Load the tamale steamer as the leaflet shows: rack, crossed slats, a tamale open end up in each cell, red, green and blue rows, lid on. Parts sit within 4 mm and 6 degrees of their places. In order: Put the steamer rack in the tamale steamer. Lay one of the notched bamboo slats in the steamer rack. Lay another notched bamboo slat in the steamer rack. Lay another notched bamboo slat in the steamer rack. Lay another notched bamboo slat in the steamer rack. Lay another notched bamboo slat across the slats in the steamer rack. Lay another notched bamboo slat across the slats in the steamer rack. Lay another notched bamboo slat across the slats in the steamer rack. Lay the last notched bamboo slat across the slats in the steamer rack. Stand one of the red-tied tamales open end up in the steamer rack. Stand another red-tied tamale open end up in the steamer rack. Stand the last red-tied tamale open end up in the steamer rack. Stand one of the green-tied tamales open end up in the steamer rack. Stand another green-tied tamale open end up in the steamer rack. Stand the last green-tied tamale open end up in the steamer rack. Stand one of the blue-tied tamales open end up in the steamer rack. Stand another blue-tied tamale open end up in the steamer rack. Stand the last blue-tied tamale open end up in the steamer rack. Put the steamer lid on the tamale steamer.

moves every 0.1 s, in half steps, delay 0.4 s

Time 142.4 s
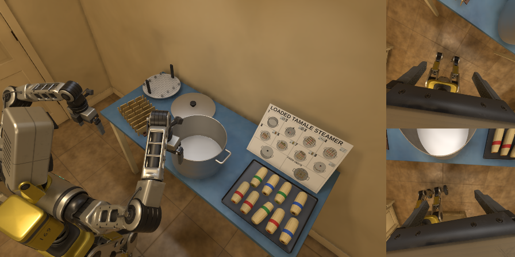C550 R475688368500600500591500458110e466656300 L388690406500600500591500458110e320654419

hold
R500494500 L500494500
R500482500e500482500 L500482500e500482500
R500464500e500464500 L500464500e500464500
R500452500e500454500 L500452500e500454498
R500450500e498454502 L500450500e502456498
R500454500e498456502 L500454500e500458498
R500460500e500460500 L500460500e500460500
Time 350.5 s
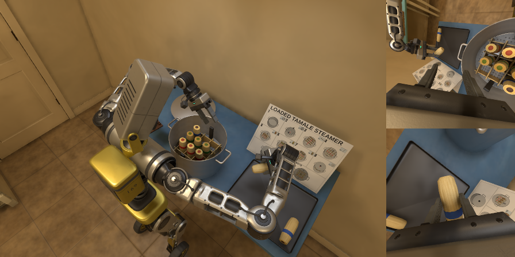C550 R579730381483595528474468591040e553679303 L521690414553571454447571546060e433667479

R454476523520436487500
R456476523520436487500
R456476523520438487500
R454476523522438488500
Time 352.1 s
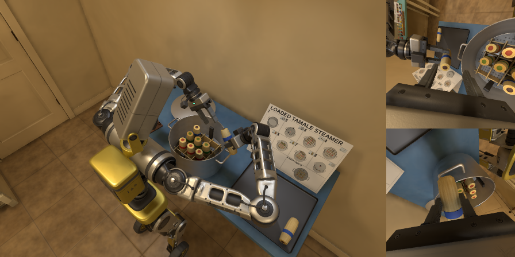C550 R540710400461585535424492435040e556675309 L521690414553571454446571546060e433667479

hold
hold
hold
L512516490
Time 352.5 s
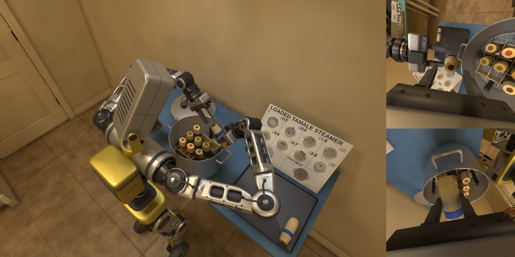C550 R532706404459584536434500425040e557673313 L521690414553571454446571546060e433667479

L524530480
L526536478502500500500
L523530482
L517522485e518500491
L510516490
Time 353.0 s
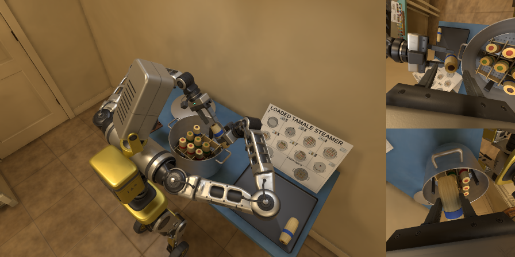C550 R532706405459584536434500424040e557673314 L522691413554571454447571546060e434668478

L505506495
hold
hold
L500500500500500500496
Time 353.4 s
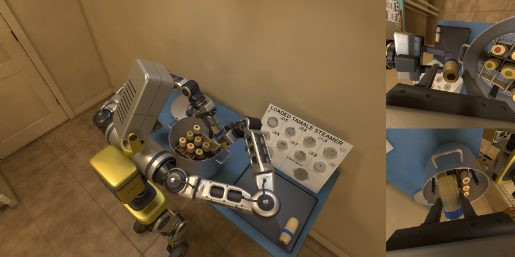C550 R532706405459584536434500425040e557673314 L527698409553571454446570547060e440669476

hold
L500500500500500500496
hold
L500500500500500500496
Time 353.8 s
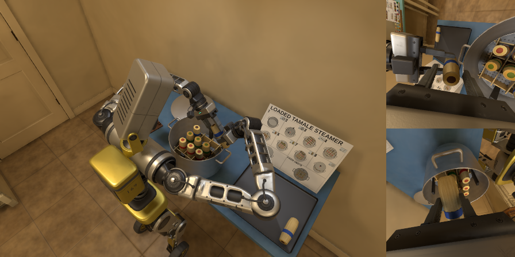C550 R532706405459584536434500425040e557673314 L527698409553571454446570547060e440669476

hold
L500500500500500500496
hold
L500500500500500500496
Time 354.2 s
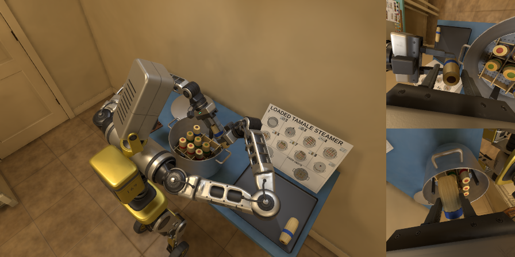C550 R532706405459584536434500425040e557673314 L528698409553571454446570547052e440669476

hold
L500500500500500500496
hold
L500500500500500500496
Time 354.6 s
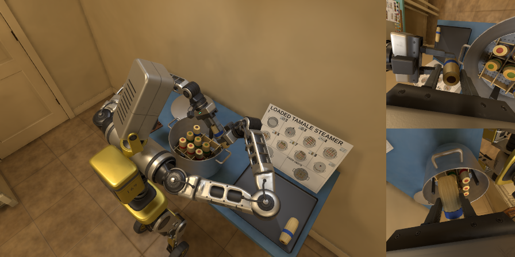C550 R532706405459584536434500425040e557673314 L528698409553571455446570547040e440669476

hold
R500500500500500500517
hold
L500498500500500500506
L500498500
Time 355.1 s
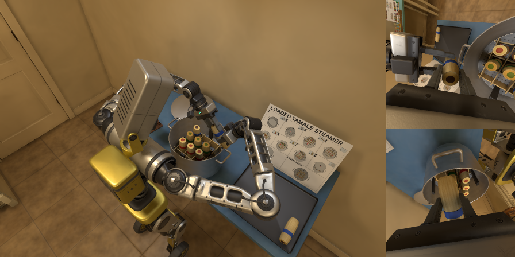C550 R532706405459584536434500425040e557673314 L527698409553571455446570547038e440669476

R500496498 L500498500498500498506
R512470490
R526450476498502500500 L500500502500498502500
R546474455494508501500 L494502509498492510500
R561516437488516502500 L491506519495484517500
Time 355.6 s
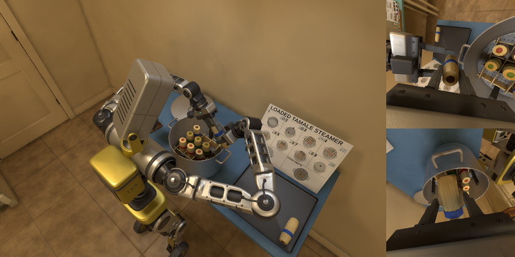C550 R532706405459584536434500425057e557673314 L528698409553572455446570547036e440669475

R564536434481524503500 L490506523494478523500
R559540439479528503500 L491506519494476525500
R554540442478530500500 L491504517496474526500
R554540442478532500500 L491506517496474526500
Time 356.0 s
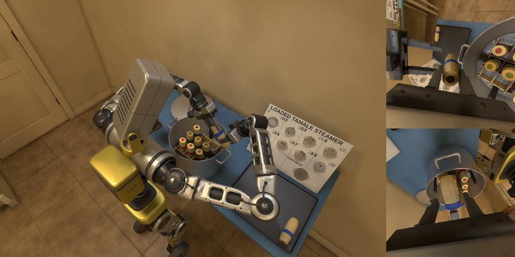C550 R540701397460585535431498427057e555674307 L527699410552573456441568544036e440669476

R554538442480532499500 L491506515496474524500e502474490
R554538442480532499500 L493506515496472524500
R554538442480532499500 L493504517498472524500
R556538443480532499500 L491504517498472522500
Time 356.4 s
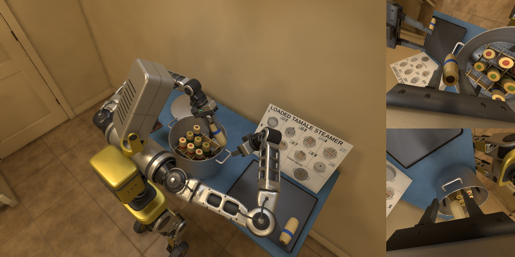C550 R551708386465588531419488442057e552678301 L525700414546580461425558530036e440666475

R556538443482532497500 L491504517498470522500
R554538442482532497500 L491504517500470522500
R554536442482534497500 L491504517501470520500
R554536442483534495500 L491504517501470520500
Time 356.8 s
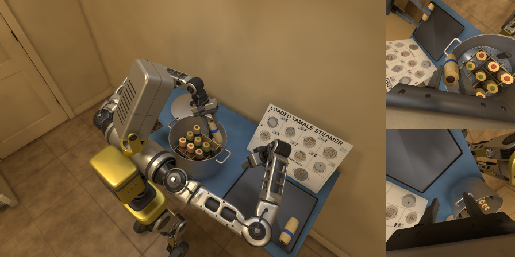C550 R562716373472593525408481465057e548682296 L523702417538587468411543512036e441661472

R554538442485534493500 L491504517501470520500
R554538442485534493500 L491504517503470519500e507478485
R554536442487534494500 L491504517503470517500e505476485
R554536442487534494500 L491504517503468517500
